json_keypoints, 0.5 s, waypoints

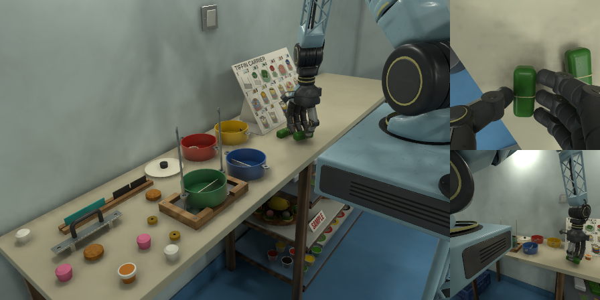R 508 -353 54, -1 0 -100, 89 -46 -1, 29, tips 0 -28 176, 30 24 179, 0 25 178, -30 25 178. Base. Camera -72 759 592, 59 -67 -45, -76 -64 -4
{"arm": {"points": [509.1, -352.6, 173.8, 486.4, -341.1, 54.0, 530.1, -363.9, 53.7], "thumb": [0.0, -27.9, 176.1], "index": [30.3, 23.7, 178.6], "middle": [0.0, 24.7, 178.3], "ring": [-30.3, 24.7, 178.2]}, "base": [0.0, 0.0, 0.000]}

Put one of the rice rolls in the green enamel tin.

{"arm": {"points": [494.0, -331.2, 234.2, 477.8, -323.2, 114.4, 508.2, -339.0, 114.1], "thumb": [0.0, -23.6, 174.9], "index": [30.3, 20.8, 177.9], "middle": [0.0, 23.2, 177.8], "ring": [-30.3, 22.6, 177.5]}}
